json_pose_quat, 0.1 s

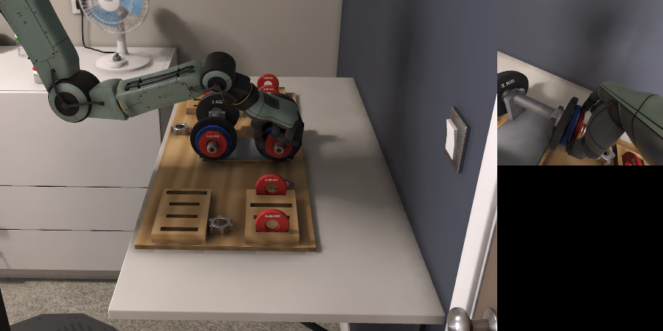R 599 -322 97, 22 22 -95, 84 -54 7, 41, tips 19 15 149, 19 95 150, 8 54 76, -13 52 67. Base. Camera -144 -1385 738, 46 75 -48, 85 -52 1
{"arm": {"position": [0.599, -0.322, 0.097], "rotation": [0.046, -0.864, -0.478, -0.152], "gripper": 0.041, "thumb": [0.019, 0.015, 0.149], "index": [0.019, 0.095, 0.150], "middle": [0.008, 0.054, 0.076], "ring": [-0.013, 0.052, 0.067]}, "base": [0.000, 0.000, 0.000]}

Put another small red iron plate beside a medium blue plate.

{"arm": {"position": [0.599, -0.322, 0.098], "rotation": [0.046, -0.864, -0.478, -0.153], "gripper": 0.026, "thumb": [0.021, 0.031, 0.147], "index": [0.021, 0.079, 0.148]}}
